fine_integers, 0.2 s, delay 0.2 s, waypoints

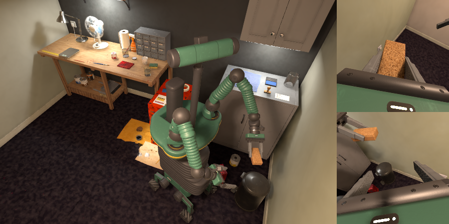R 463 -168 1057, 44 69 -57, 85 -53 0, 110. L 501 89 1051, 55 -61 -57, -74 -67 0, 57. Base. Camera 651 -881 2227, -50 51 -70, 71 70 0
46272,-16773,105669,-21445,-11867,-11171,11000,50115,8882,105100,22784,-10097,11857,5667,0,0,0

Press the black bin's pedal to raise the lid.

46300,-16784,101801,-21443,-11872,-11165,11000,50134,8889,101236,22784,-10095,11854,4722,5,-48,0
